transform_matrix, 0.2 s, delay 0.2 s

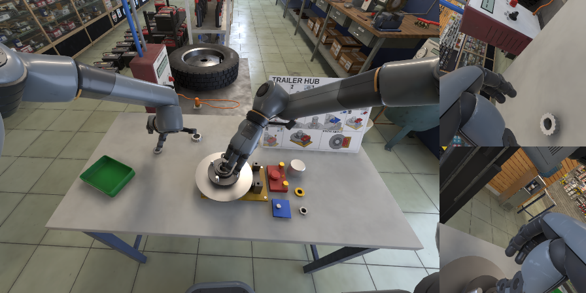R 451 -66 1024, -7 29 -96, -83 51 21, 32, tips 17 23 124, 26 71 124, 6 71 125, -13 40 66. L 636 227 962, -3 43 -90, -95 -29 -11, 83, tips 17 2 124, 28 -95 125, 6 -99 125, -13 -40 67. Head -2 49. Camera 128 -2 1480, 66 -3 -75, -4 -100 0
right matrix: -0.549 -0.833 -0.066 0.451 -0.810 0.512 0.286 -0.066 -0.205 0.211 -0.956 1.024; gripper: 0.032; thumb: 0.017 0.023 0.124; index: 0.026 0.071 0.124; middle: 0.006 0.071 0.125; ring: -0.013 0.040 0.066
left matrix: 0.311 -0.950 -0.030 0.636 -0.854 -0.293 0.430 0.227 -0.418 -0.108 -0.902 0.962; gripper: 0.083; thumb: 0.017 0.002 0.124; index: 0.028 -0.095 0.125; middle: 0.006 -0.099 0.125; ring: -0.013 -0.040 0.067
head: -0.037 0.851

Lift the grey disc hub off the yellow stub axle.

right matrix: -0.550 -0.833 -0.066 0.451 -0.809 0.512 0.287 -0.066 -0.205 0.212 -0.956 1.024; middle: 0.006 0.071 0.124
left matrix: 0.884 -0.428 -0.187 0.602 -0.384 -0.894 0.233 0.180 -0.267 -0.134 -0.954 1.010; gripper: 0.046; thumb: 0.017 -0.018 0.124; index: 0.026 -0.077 0.125; middle: 0.006 -0.080 0.125
